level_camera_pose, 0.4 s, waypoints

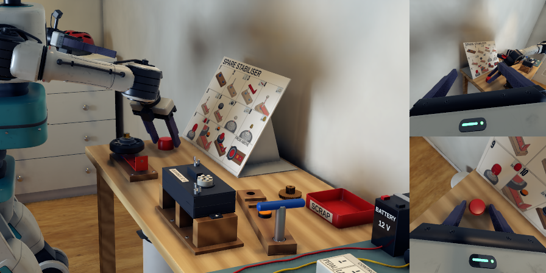R -111 535 1777, 25 86 44, 87 0 -49, 69. L -333 290 1980, 93 17 -34, -29 -24 -93, 128. Base. Camera 560, 0 28 96, 100 -2 0
R472634694525586544587500451069 L417573745593517466471476407128 B500500500

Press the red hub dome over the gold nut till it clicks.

R472635694525586544587500451029
